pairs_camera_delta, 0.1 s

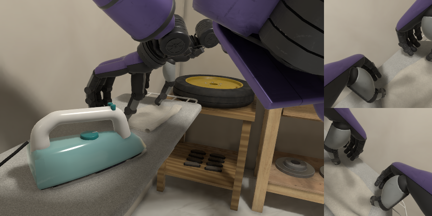R -50 -46 1123, -24 91 34, -94 -31 15, 48, tips 27 45 217, 36 119 219, 7 119 219, -22 120 213, -48 124 191. L -154 11 927, -22 90 38, 85 37 -37, 49, tips 26 -44 218, 37 -119 219, 7 -119 219, -22 -120 213, -48 -123 192. Camera 1215, 5 -95 -30

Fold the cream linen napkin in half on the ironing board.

R: position x=-5 y=-1 z=+1 rotation rx=+0.1 ry=-0.2 rz=+0.3 grip=-1 thumb thumb_x=+0 thumb_y=+0 thumb_z=+0 middle middle_x=+0 middle_y=+0 middle_z=+0 little little_x=+0 little_y=+0 little_z=+0 | L: position x=-8 y=-1 z=+3 rotation rx=+0.2 ry=-0.2 rz=+0.2 grip=-1 thumb thumb_x=+0 thumb_y=-1 thumb_z=+0 middle middle_x=+0 middle_y=+0 middle_z=+0 little little_x=+0 little_y=+0 little_z=+0
